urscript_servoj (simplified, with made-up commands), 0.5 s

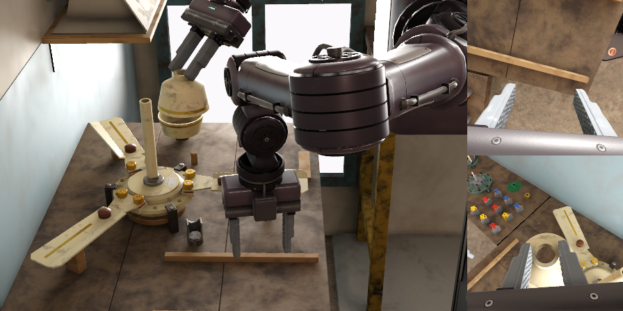R joints 80 43 -59 132 -74 -22 -54, 454 5 346, 54 54 -65, 71 -71 0, 30. L joints 114 58 -124 137 -72 -1 -95, 323 216 143, 0 0 -100, -98 -18 0, 67. Torso joints 755. Base. Camera 290 1168 861, 6 -86 -50, -100 -6 -3
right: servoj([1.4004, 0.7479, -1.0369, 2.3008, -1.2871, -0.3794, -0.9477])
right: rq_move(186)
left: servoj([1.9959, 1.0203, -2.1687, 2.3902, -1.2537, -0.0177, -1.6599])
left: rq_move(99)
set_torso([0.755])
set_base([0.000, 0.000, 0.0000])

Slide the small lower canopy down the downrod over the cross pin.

right: servoj([1.1024, 1.1513, -0.8989, 2.2251, -0.8243, -0.1962, -1.4649])
right: rq_move(211)
left: servoj([1.9975, 1.0211, -2.1681, 2.3903, -1.2554, -0.0155, -1.6600])
set_torso([0.754])
set_base([0.000, 0.000, 0.0004])
